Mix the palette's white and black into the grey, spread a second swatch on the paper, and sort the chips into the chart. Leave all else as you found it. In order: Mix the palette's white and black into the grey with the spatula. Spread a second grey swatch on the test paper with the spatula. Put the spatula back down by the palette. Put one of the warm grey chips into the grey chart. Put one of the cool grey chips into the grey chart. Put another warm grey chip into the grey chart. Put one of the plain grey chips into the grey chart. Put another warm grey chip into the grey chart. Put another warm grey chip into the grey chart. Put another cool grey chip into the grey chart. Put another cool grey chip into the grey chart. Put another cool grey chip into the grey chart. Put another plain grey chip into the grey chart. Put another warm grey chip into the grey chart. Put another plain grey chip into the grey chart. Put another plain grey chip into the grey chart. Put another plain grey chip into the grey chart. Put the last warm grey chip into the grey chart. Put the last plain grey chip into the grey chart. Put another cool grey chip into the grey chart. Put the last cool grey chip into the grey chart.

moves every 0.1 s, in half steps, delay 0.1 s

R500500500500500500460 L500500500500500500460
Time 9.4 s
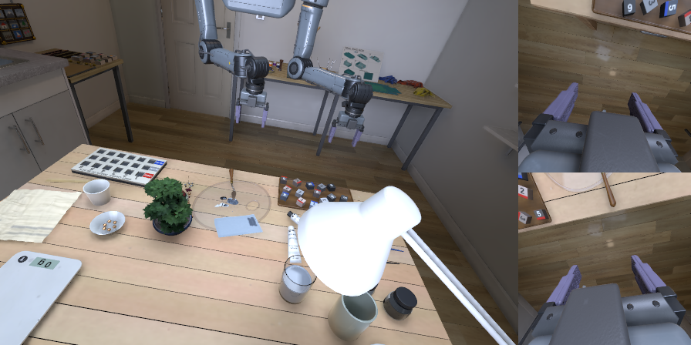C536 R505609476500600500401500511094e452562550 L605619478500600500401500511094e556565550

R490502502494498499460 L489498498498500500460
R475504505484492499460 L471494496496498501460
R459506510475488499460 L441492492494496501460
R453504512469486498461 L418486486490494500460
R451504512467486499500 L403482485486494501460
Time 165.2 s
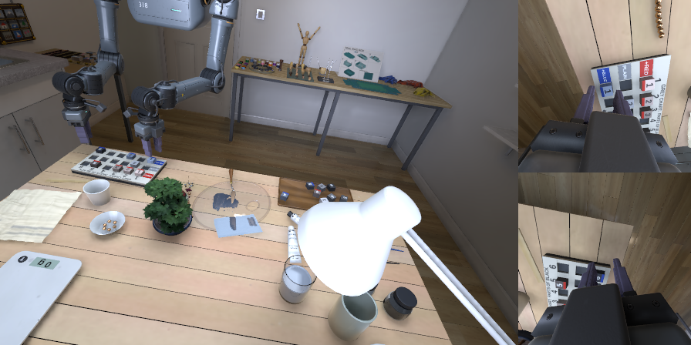C536 R348639459499600500474500597032e339587546 L417639449499600500448499415036e458587529

R601500495 L608500488500536500500
R601500495 L606500488500536500500
R601500495 L604500489500536500500
R599498494 L596500488500536498500
R597498496 L572500491500538498500
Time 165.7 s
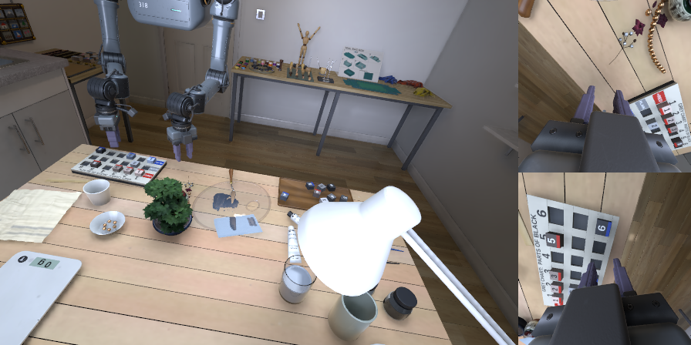C536 R379639458499600500474500597032e348586537 L449639445499600501419500441036e462588534

R587500496 L548500494500538500500
R565500497 L522500497500536500500
R540500498 L504500499500534500500
R518500500 L498502500500520500500
L498502500500506500500
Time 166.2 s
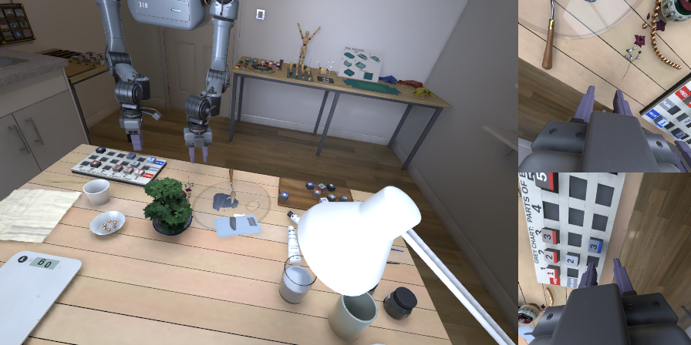C536 R397639457499600500474500597032e356584533 L458639444500600500404500472036e462587533

hold
hold
hold
B500504500
B500509500
B500516500
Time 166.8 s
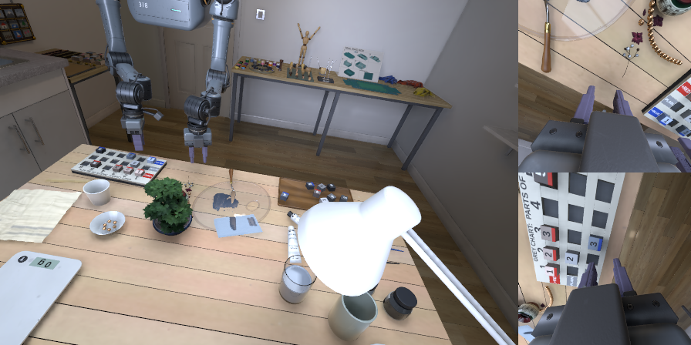C536 R398639457499600500474500597032e356584533 L458639444500600500404500473036e462587533

B500523500
B500529500
B500535501
B500540501
B500545501
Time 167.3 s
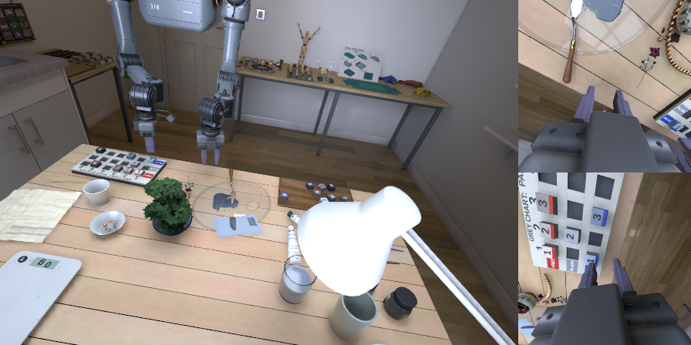C536 R411639455500600500474500597032e370584531 L472639443500600500404500472036e476587531

B500550500
B500555500
B500559501
B500562501
B500565501
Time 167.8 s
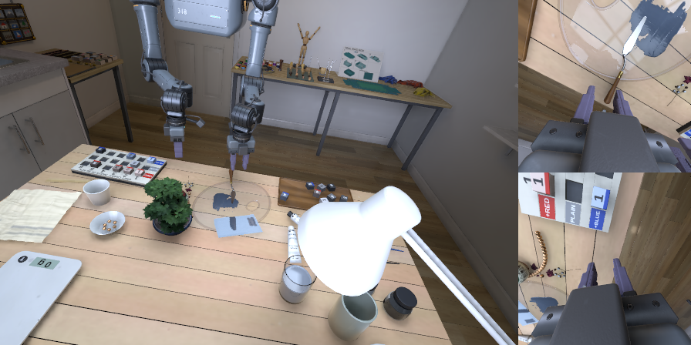C536 R441639452500600500474500597032e399584528 L501639440500600500404500472036e505587528

B500568501
B500569501
B500570501
B500571501
B501571500
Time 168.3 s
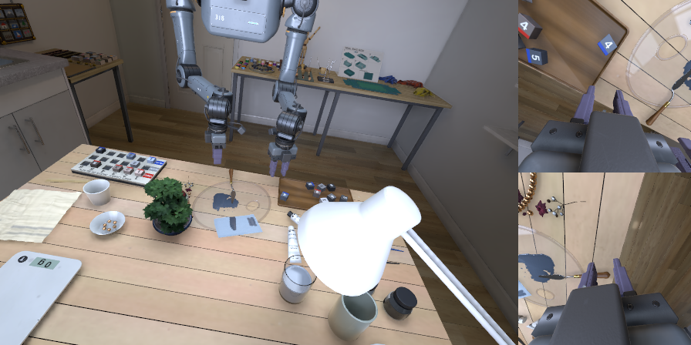C536 R479639448500600500474500596032e436584524 L539639436500600500404500472036e543587524

B501570500
B500569501
B500567501
B500564501
B500561501
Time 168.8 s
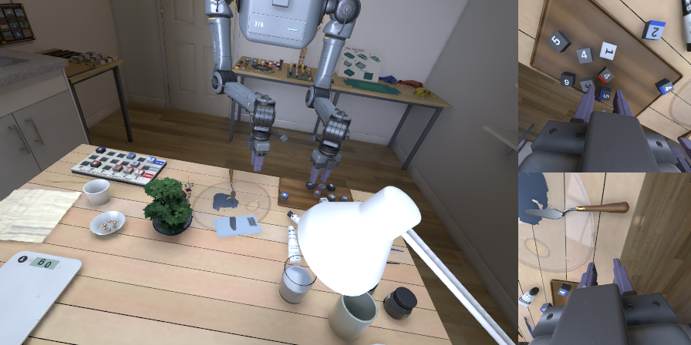C536 R518639444500600500473500596032e475584519 L579639432500600500404500472036e581587520

B500558501
B500554500
B500549500
B500544501
B500539501
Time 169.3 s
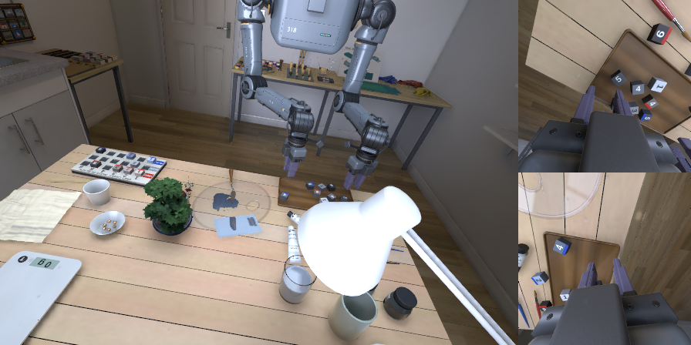C536 R552639440500600500473500596032e512584516 L613639428500600500404500471036e618587517

B500534500
B500528500
B500521500
B500514500
L496500501 B500508500
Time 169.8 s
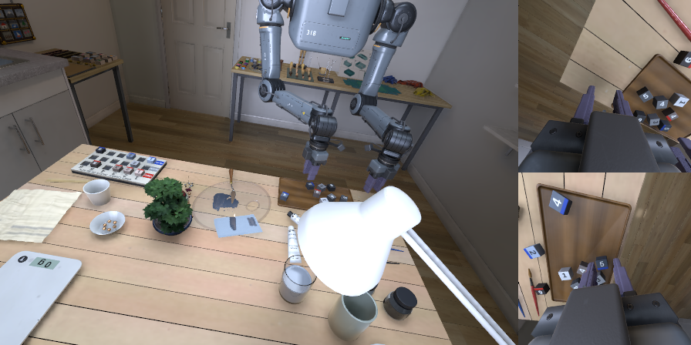C536 R568639439500600500473500596032e524584514 L628639427500600500404500471036e630587515

hold
hold
hold
hold
hold
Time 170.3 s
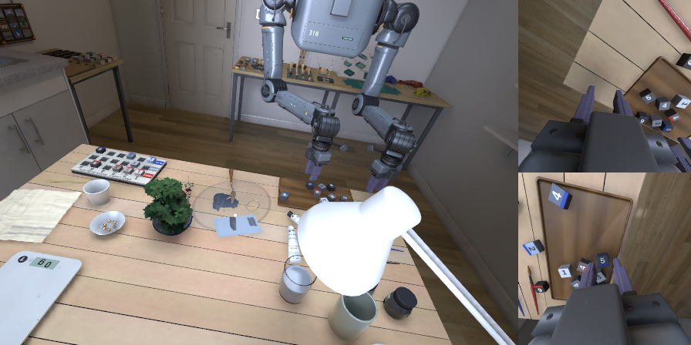C536 R569639439499600500473500596032e526584514 L630639427500600500404500471036e632587515

hold
hold
hold
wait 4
Re496504509
hold
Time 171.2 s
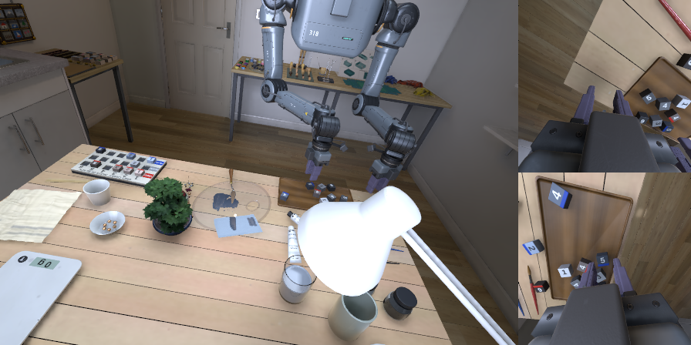C536 R569639439500600500473500596032e526584514 L630639427500600500404500471036e632587515

R498502500e496504511
R504512499e502502510
R508526498500502500500e511500504
R511536496e516498501
R509538496500502500500
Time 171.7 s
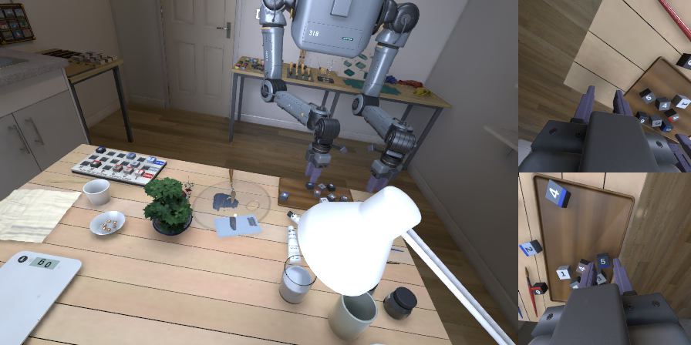C536 R570643438499600500474500597032e528585516 L630639427500600500404500471036e632588515

R504534499
R502526500
R500514500
hold
hold
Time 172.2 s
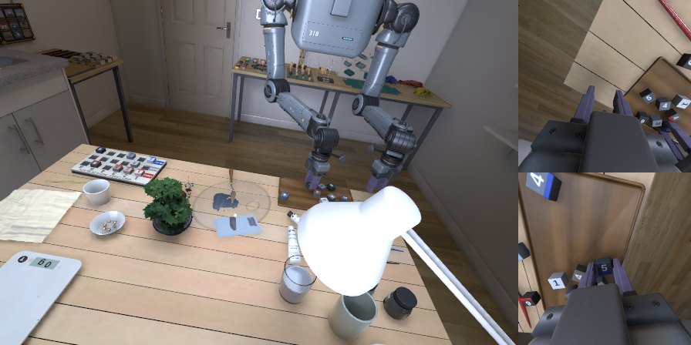C536 R572650438499600500475500597032e530584516 L630639427500600500404500471036e632588515

R500500500500500500468
hold
R500500500
hold
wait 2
R500498500 L498500500500502500500
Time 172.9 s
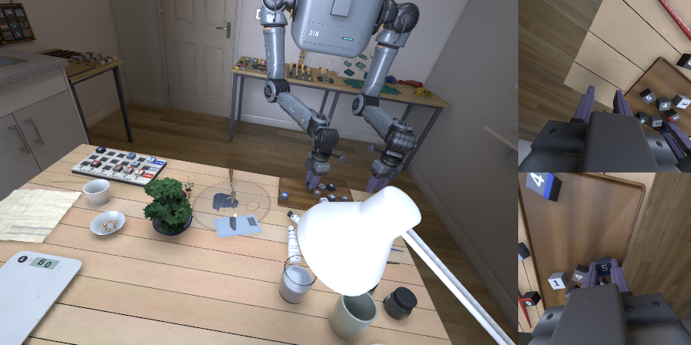C536 R572650438499600500475500597024e530584516 L630639427500600500404500471036e632588515

R500482500 L484500503500516500500
R498464500 L467500506500530500500
R488452500 L443500513500536500500
R472452501500498500500 L424500517500538500500
R442470505500490500500 L414500519500538500500
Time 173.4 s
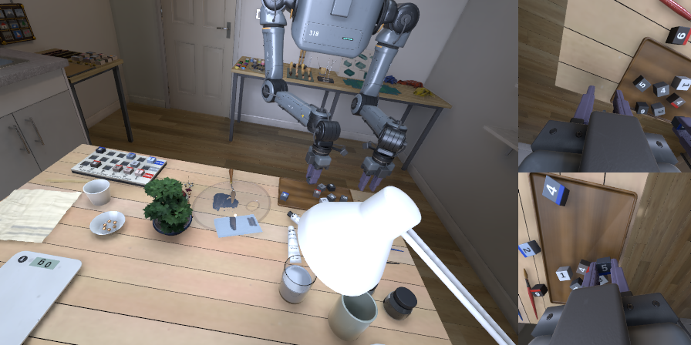C536 R570642438499600500474500597024e527585516 L620639429500600500400500494036e631588516

R416490510500480500500 L408500520500536500500
R401500513500474500500 L406502520500536500500
R396502512500474500500 L406500520500538500500
R398500510500474500500 L412498519500538502500
R406500510500474502500 L421500515500536502500
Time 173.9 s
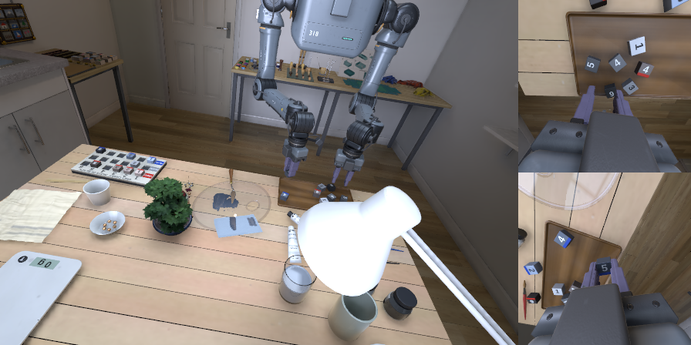C536 R542639441500600499453501588024e516588528 L593639435500600500406500533036e627587515

R428500508500476502500 L441500511500536500500
R454500505500476500500 L463500507500536500500
R480500502500474500500 L484500503500540500500
R496502501500474502500 L496500501500544500500
R502500500500474500500 L500500500502544502500
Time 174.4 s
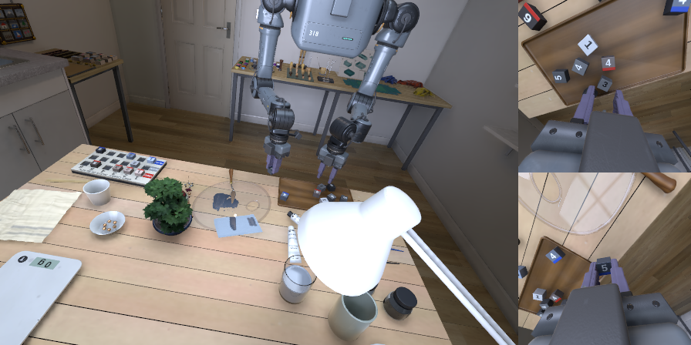C536 R531639442500600499434500575024e514588532 L583639437500600500422501563036e625586513

R502500498500476500500 L502500500502540502500
R500500500500486500500 L500500500500524500500
hold
L502500500500502500500
hold
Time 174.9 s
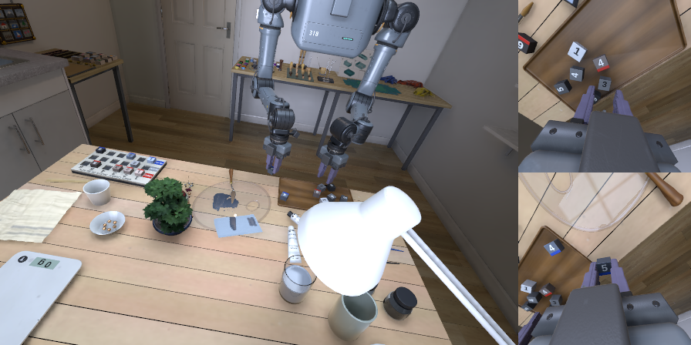C536 R531639442500600499424500566024e515588532 L583639437500600500439500580036e623586512

hold
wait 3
L500512500
L498526498
L498536498500498500500
L500538500
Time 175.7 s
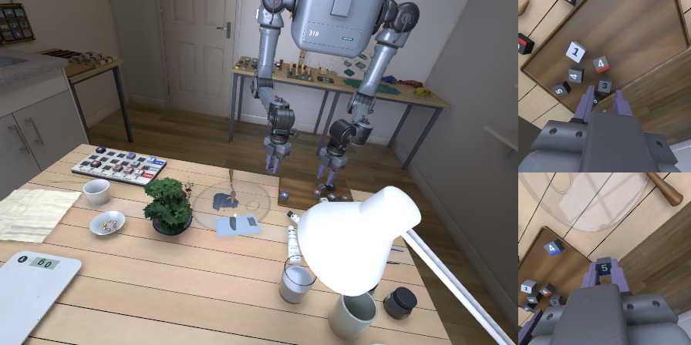C536 R531639442500600499425500566024e515588532 L583643437500600501439500580036e626586510

L500534500
L500526500
L500514500
hold
hold
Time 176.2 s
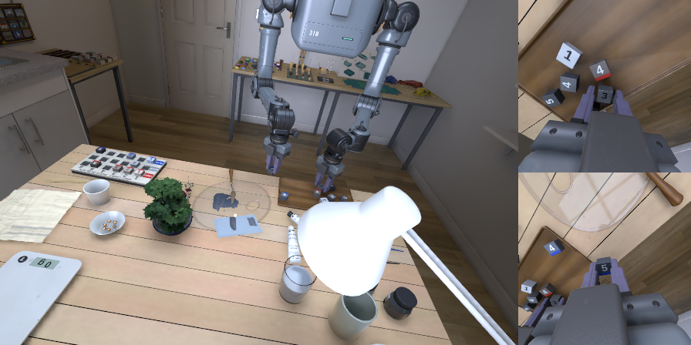C536 R531639442500600499425500566024e515588532 L583650436500600500439500579036e630586508

L500500500500500500464
hold
hold
hold
hold
hold
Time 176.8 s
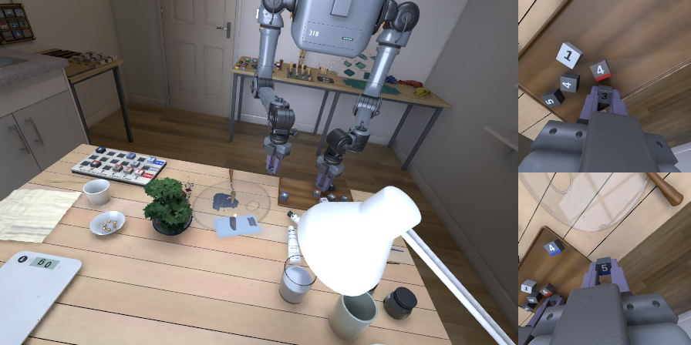C536 R531639442500600499425500566024e515588532 L583650436500600500439500579024e630586508

R500500500500498500500 L500498500
R500500500500484500500 L500488500
R502500498500468500500 L500476500
R511500494500462500500 L500460500
R524500489500462500500 L506452499500498500500
R538500485500464500500 L524464497500484500500
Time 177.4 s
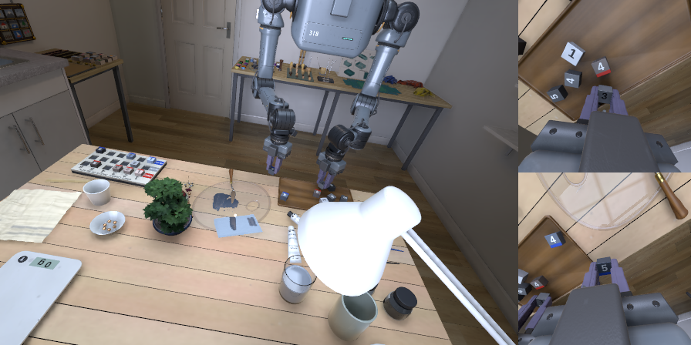C536 R532639442500600499413500549024e516588531 L583645437500600500439500579024e627586510

R547500481500464500500 L538480497500470498500
R542500484500462500500 L536492497500464498500
R528498488500466500500 L526498497500466500500
R511498494500480500500 L512500498500478500500
hold
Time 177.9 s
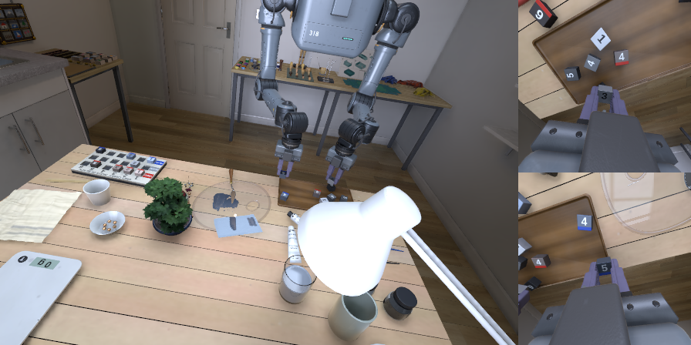C536 R542639437500600499401500516024e519587525 L591639436500600500421500561024e626587515

hold
L500500500
hold
B500497500
B500491500
B500484500
